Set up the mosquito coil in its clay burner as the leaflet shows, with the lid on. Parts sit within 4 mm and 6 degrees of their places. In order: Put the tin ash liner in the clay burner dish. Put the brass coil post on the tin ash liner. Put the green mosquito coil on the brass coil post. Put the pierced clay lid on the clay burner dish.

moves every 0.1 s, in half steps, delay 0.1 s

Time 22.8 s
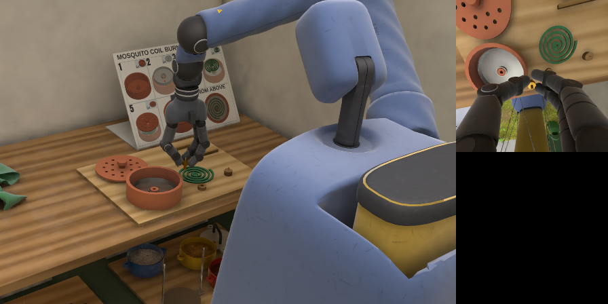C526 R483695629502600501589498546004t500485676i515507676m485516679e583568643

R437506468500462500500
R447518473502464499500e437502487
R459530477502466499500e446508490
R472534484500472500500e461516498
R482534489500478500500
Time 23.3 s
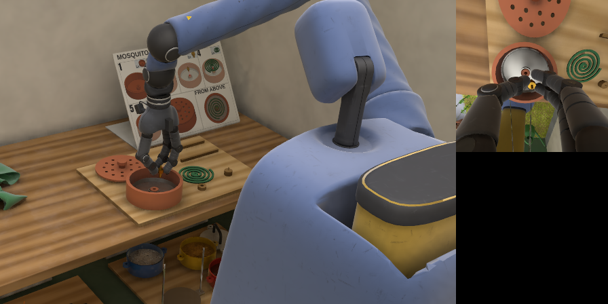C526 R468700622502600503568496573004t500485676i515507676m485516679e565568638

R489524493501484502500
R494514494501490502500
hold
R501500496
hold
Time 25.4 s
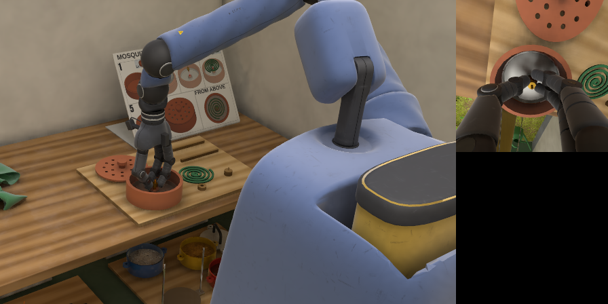C526 R466709620502600503558497581004t500485676i515507676m485516679e559573640

R499500498
hold
hold
Rt500503499m500494498
Rt500501499m500498499
Rt500499500i500501500m500501500
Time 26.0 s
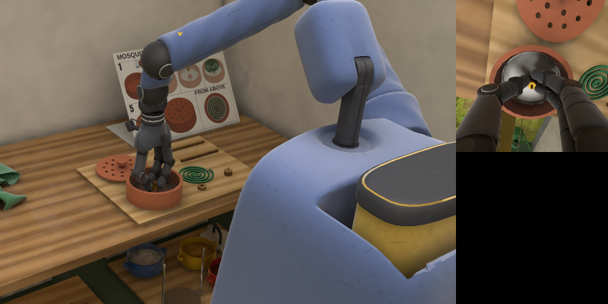C526 R466709621502600503558497581004t500485677i515507676m485515679e559573640

Rt500498500i500503500m500502500
Rt500497500i500504500m500503500
Rt500497500i500504500m500503500
Ri500505501m500502500
Rt500499500i500505501m500500499
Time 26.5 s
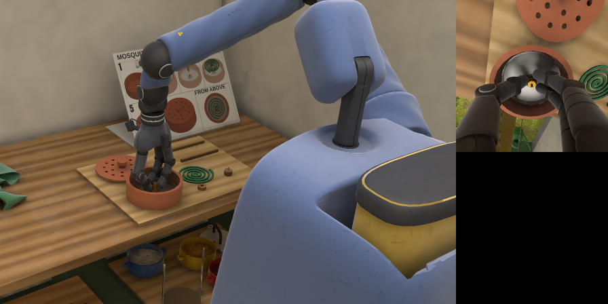C526 R466709621502600503558497581011t500481677i515511676m485519679e559573640

Ri500505501m500498499
Rt500501500
hold
hold
R501486497500496500500
R501472497502492499500
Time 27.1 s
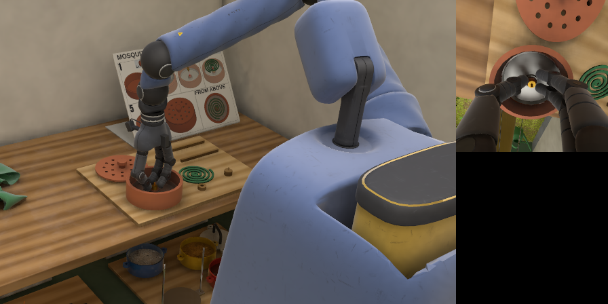C526 R466709621502600503558497582013t500482677i515516678m485518678e560572640

R505452503505488503500
R511438509510484505500t500496500i500504501m500503500
R517446513518484511500t500488500i500513501m500512500e542456486
R519464515526484515500t500480500i500521501m500520500
R523478520530486515500t500475500i500524500m500524500
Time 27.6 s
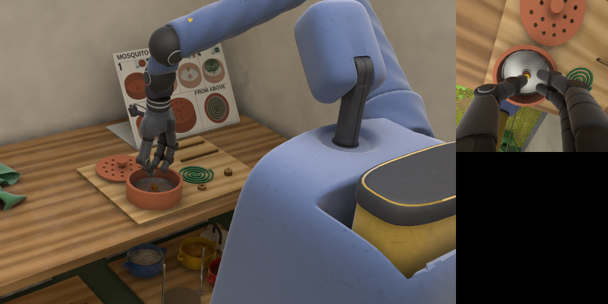C526 R468698623496599510548493587020t500478677i515520678m485520678e567564637

R529486526530488514500t500480500i500521500m500520500
R539494536529486512500i500513499
R547498548528482510500e567518525
R554500558518480505500e587544541
R559502565509480495500e595546541
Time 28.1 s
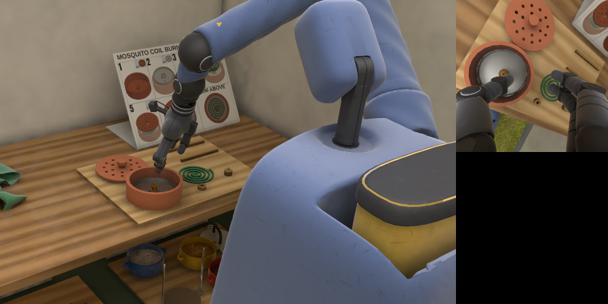C526 R476695633481592535537474589071t500452677i515546678m485546678e580561637

R553506561498480488500e587556541
R541514548486480483500e570564541
R529520537479484480500e539550529
R519522527474486479500e509532516
R512524517473488481500
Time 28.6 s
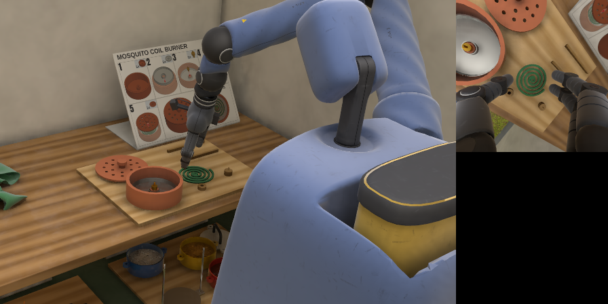C526 R490699649486596523516479597073t500452677i515547678m485546678e599575648

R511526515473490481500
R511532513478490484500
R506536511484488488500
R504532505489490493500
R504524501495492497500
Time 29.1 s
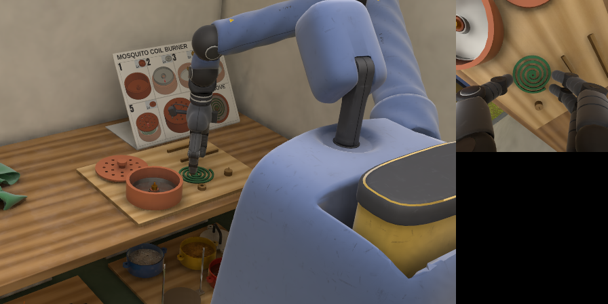C526 R493707652498600503504497600073t500452677i515547678m485546678e595580650

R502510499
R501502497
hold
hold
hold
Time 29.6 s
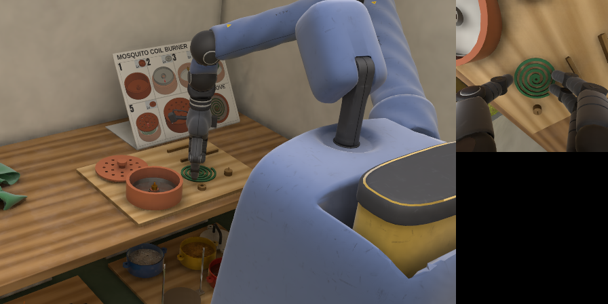C526 R493711653499600500500500600073t500452677i515547678m485546678e595583651

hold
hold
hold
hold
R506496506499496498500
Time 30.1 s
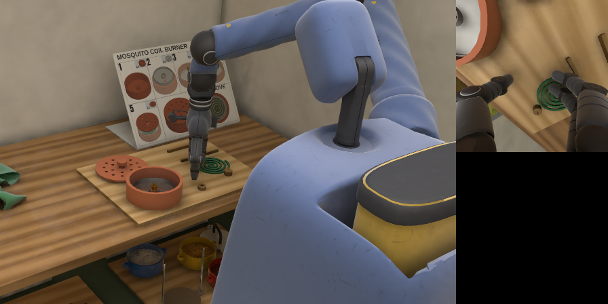C526 R493711653499600500501500600073t500452677i515547678m485546678e595583651

R514494518499494498500
R526494536500494500500
R534496546500492500500e527500500
R529498537500492500500e513486494
R518498522502494499500e499478490
